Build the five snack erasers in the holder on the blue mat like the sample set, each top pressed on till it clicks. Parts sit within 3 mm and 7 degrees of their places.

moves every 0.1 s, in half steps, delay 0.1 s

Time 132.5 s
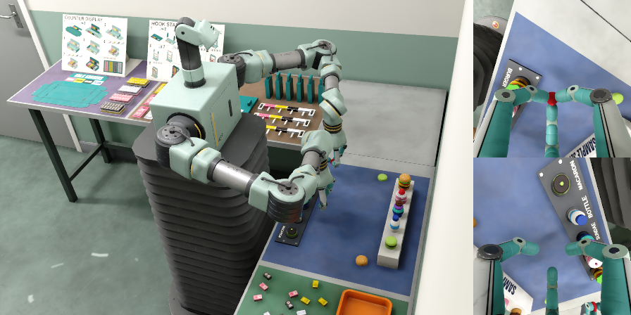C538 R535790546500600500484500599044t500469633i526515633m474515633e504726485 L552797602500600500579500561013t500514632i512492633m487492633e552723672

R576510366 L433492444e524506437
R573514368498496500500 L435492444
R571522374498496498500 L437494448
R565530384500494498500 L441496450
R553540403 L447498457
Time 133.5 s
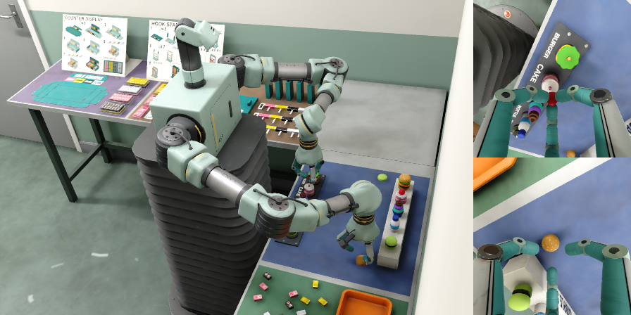C538 R560805503500600501478499598044t500469633i526515633m474515633e497728475 L530796583500600500579500561013t500514632i512492633m487492633e558729647

hold
hold
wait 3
L496498502
R498496502
hold
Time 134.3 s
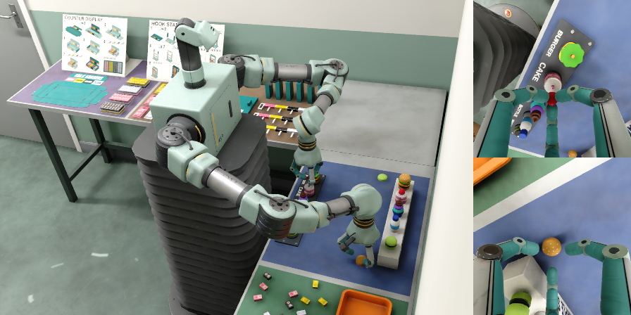C538 R560807502500600500478500598044t500469633i526515633m474515633e497730476 L529796582500600500579500561013t500514632i512492633m487492633e558729645

hold
hold
R500508502 L500508502
R500518502 L500520504
R500528502 L500528504
R500528500 L500528502
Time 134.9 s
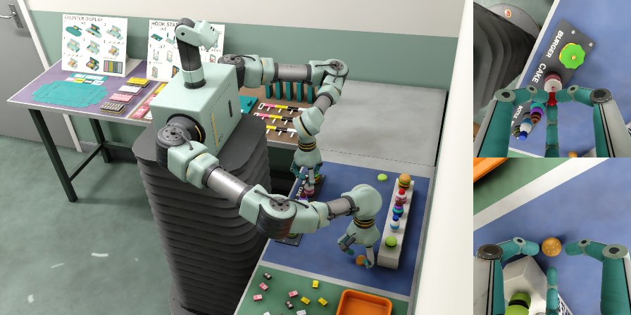C538 R561809503500600500478500598044t500469633i526515633m474515633e497731477 L529798583500600501579500561013t500514632i512492633m487492633e558731645

R498522500 L498522502
R498514500 L498516502
hold
hold
L498498500
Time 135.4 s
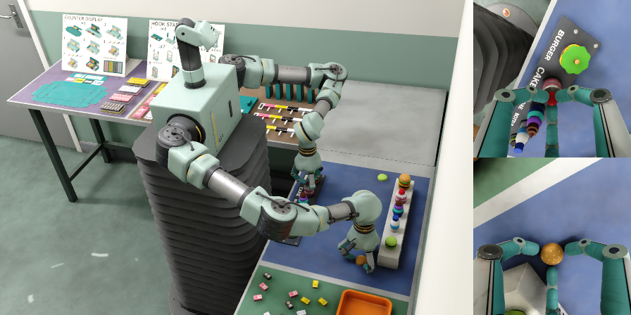C538 R561814503500600500478500598044t500469633i526515633m474515633e498734479 L529803583500600500579500561013t500514632i512492633m487492633e557734646

hold
Lt500491494m516505489
Rt500502500i496498500m504498500 Lt500489492i486509489m518506487
Rt500503500i496497500m505497500 L498500500t500485488i480512482m524510480
Ri496497500 L498502500t500484487i479513480m524511478
Rt500506500i495497500m505497500
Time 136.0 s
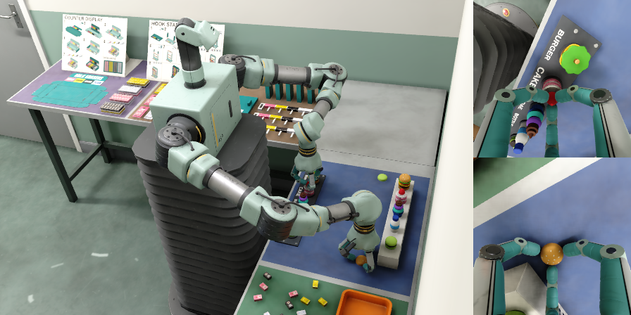C538 R561814503500600500478500598038t500472633i523513633m478513633e498734479 L529803583500600500579500561013t500514632i512492633m487492633e557734646

Ri495497500m505497500 L498502500
Rt500504500i495497500m505497500 L498506500t500482485i477515477m527512475
Rt500499499i499500499m501499499 L498510502t500480483i475516473m529514471
Rt500508494i488493491m512493491 L498514502t500478481i473517469m531515467
Rt500518488i477487480m523487480 L498518502
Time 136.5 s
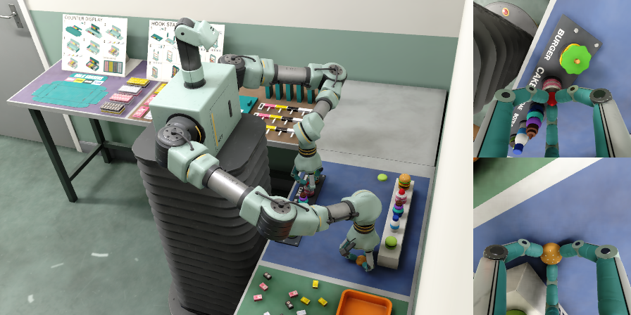C538 R561813503500600500478500598029t500475633i519511633m482510633e498734479 L529803583500600500579500561013t500514632i512492633m486492633e557734646

Rt500524483i471484471m529483471 L498522502i473517470
L498526502i473517469m529517469
L498528502
L498530502
L498532502
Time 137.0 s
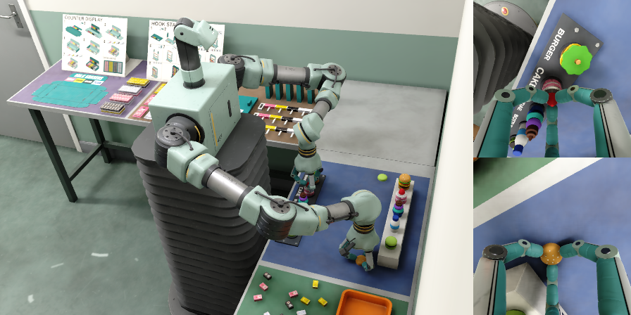C538 R561813503500600500478500598029t500476633i519511633m482511633e498734479 L529804583500600500579500561014t500514631i512492632m486492632e557735646

L498534502
L498534502
hold
hold
Lt500478484i473517472m529517472
hold
R502500500
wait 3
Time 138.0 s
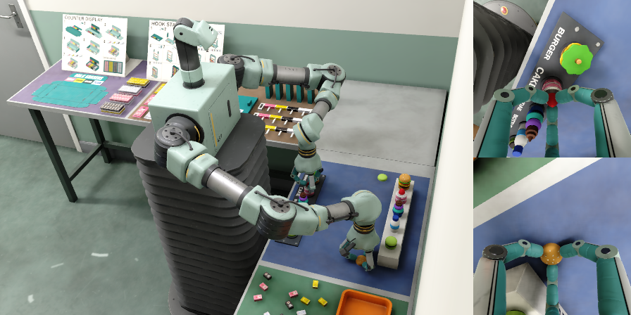C538 R561813503500600500478500598029t500476633i519511633m482511633e498734479 L529804583501600499579500561014t500514630i512492631m486492631e557735646

L498524502
L498514504
L498504504
L498496504
L498492502
L496492502t500478482i473517470m529517470
L496492502t500479482i474516471m528516471
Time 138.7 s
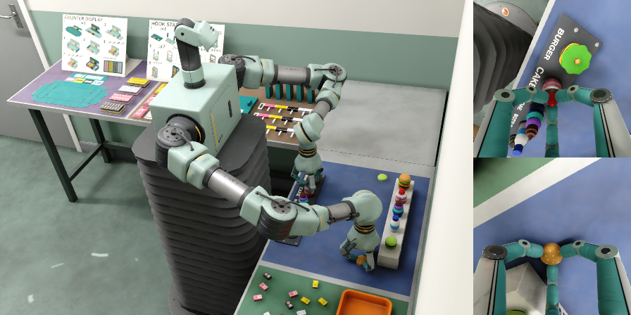C538 R561814503500600500478500598029t500476633i519511633m482511633e498734479 L530804583500600500579500561013t500514632i511492632m486492633e557735646

Lt500482486i477514477m525514476
Lt500484487i479513480m523513479
hold
hold
L498504502
L496510502
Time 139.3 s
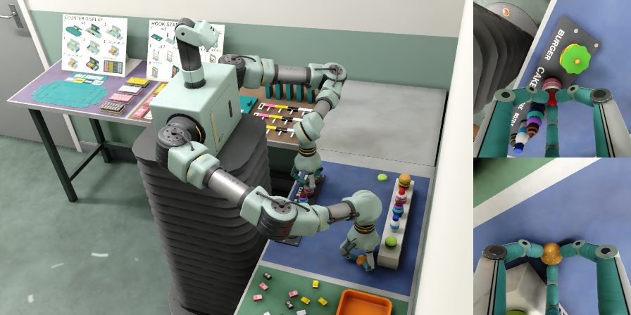C538 R561814503500600500478500598029t500476633i519511633m482511633e498734479 L529803583500600500579500561013t500514632i511492632m486492633e557734646

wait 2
Lt500482485i477514476m525514476
Lt500480483i475516472m527515472
Lt500478481i473517469m529517468
Rt500522484i472484473m527483473 Lt500482486i478514478m524514478
Rt500519487i474486478m525484478 Lt500494496i491505494m510505494
Rt500517488i476487480m523486480 L498502502500502500500t500501500i501500500m499500500
Rt500516489i478488482m521487482 L498502502500500500500t500502500i502499500m498499500
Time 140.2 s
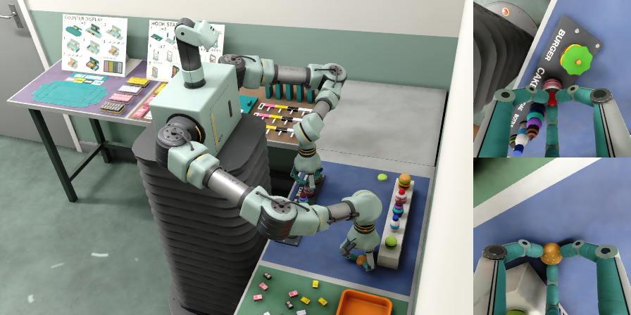C538 R561814503500600500478500598028t500476633i519511633m482511633e498734479 L529804583500600500579500561013t500514632i511492632m486492633e557735646

R498498500t500515490i479488483m520487483 L498500500t500504500i503498500m497498500
R498490500t500514491i480489485m519488485 L498494500t500505500i504497500m496497500
R498478502 L498482500t500512500i511494500m489493500
R496458510m518488486 L502466502t500511501i511495500
R489442526t500513492i481490486 L512454504m494496500
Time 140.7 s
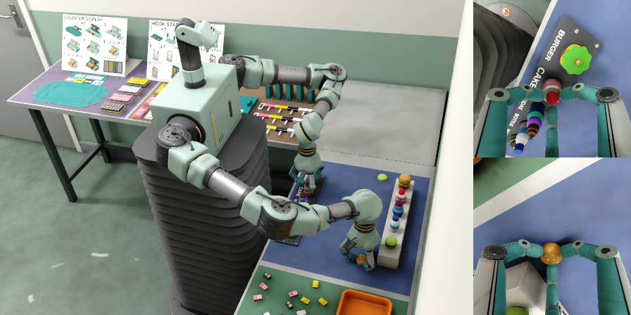C538 R561812503500600500478500598029t500476633i519510633m482511633e498733478 L529803583500600500579500561032t500524632i519488632m478488632e557734646

R480434558500502500500 L542460509t500503500
R474436591 L578472514e501462538
R465446625500504500500m517489487 L611488521e497466548
R460456645 L629494525e497466546
R456466655500504500500i482490487 L637500528
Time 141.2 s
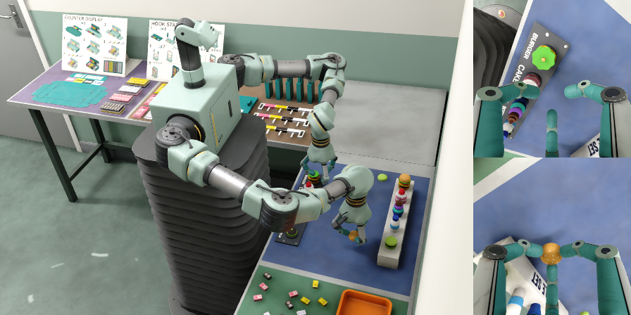C538 R556799520500600500480500598029t500476633i519510633m482511633e500727479 L544796586500600500579500561042t500529632i525486632m475485632e558727652

R456474657 L637502528
R454482657502504500500 L635504526
R454486657502504500500 L633506525
R454490657502506500500 L627510523
R456492657 L619514521
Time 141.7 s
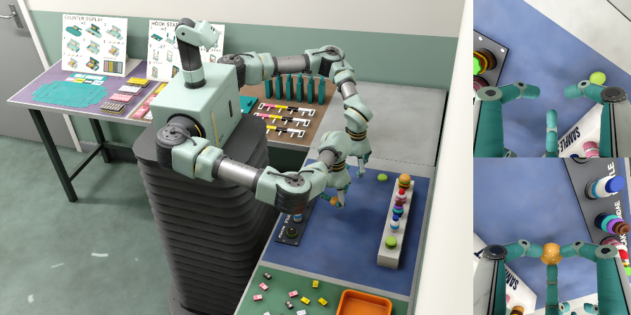C538 R547795555500600500482500598028t500476633i519510633m482511633e509727493 L575798592499600500579501561042t500529632i525486632m475485632e557723658

R456494649500504500500 L602518519
R458496639 L584524516
R463498621500504500500 L560528512
R467498603 L538532507
R474500581502502500500 L518526502
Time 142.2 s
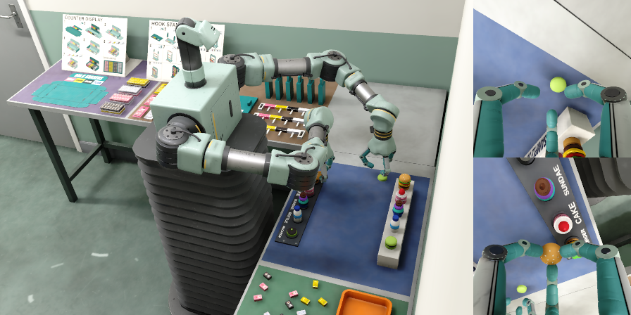C538 R539794586500600500485500599028t500476633i519510633m482511633e517730518 L595803596499600500579501561042t500529632i525486632m475485632e558725653

R480500564502502500500 L506518500
R485502542 L500508498
R489502526
hold
hold
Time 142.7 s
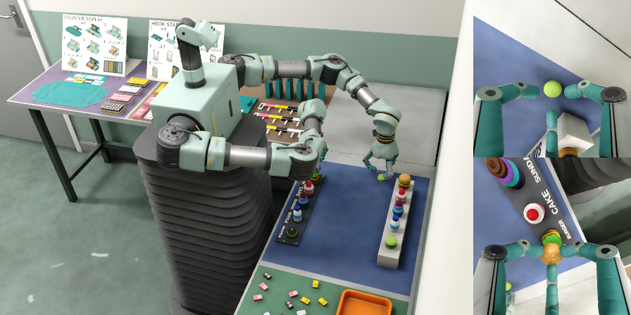C538 R535795598500600500487500599028t500476633i519510633m482511633e518731530 L597807596500600500579500561042t500529632i525486632m475485632e558727651

R498498500
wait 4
R496496498 L496496500
R494496498
hold
hold
hold
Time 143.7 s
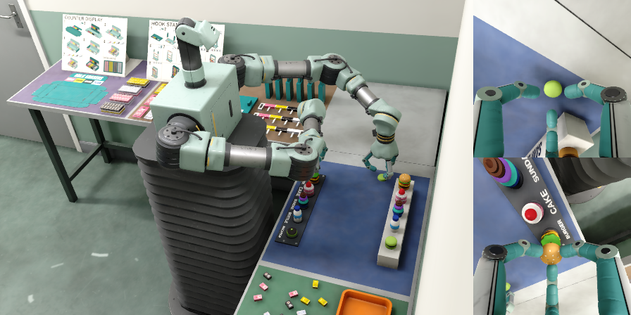C538 R535795598500600500487500599028t500476633i519510633m482511633e518732530 L597807596500600500579500561042t500529632i525486632m475485632e558727651

R500508498 L498506498
R500518498 L498518498
R500528498 L496528496
R498530498 L496528498
R498524498 L496522498
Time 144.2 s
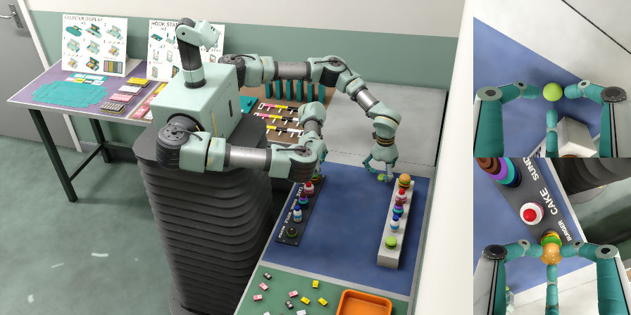C538 R535799598500600500487500599028t500476633i519510633m482511633e517733530 L597811596500600500579500561042t500529632i525486632m475485632e558729650

R498516500 L498514500
hold
hold
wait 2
R496500498t500519487i475486478m524485478 Lt500498500i496502500m504503500
R496502498t500523484i471484472m528482472
